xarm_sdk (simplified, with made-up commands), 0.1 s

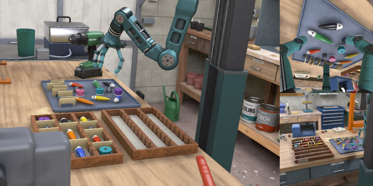R 408 -99 98, 23 21 -95, -22 96 16, 99, tips 0 -58 152, 50 29 152, -50 29 152. Base. Camera 538 1486 490, -18 -94 -30, -98 16 8
arm.set_servo_cartesian([408.0, -99.0, 97.6, 170.7, 15.4, -169.6])
arm.set_gripper_position(570)
arm.move_thumb(0.0, -57.9, 152.4)
arm.move_index(50.1, 28.9, 152.2)
arm.move_middle(-50.1, 28.9, 152.2)
base.move(0.0, 0.0, 0.0)

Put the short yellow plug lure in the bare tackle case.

arm.set_servo_cartesian([408.3, -96.7, 98.7, 169.7, 16.7, -172.4])
arm.set_gripper_position(573)
arm.move_thumb(0.0, -58.3, 152.0)
arm.move_index(50.5, 29.0, 152.2)
arm.move_middle(-50.5, 29.0, 152.2)
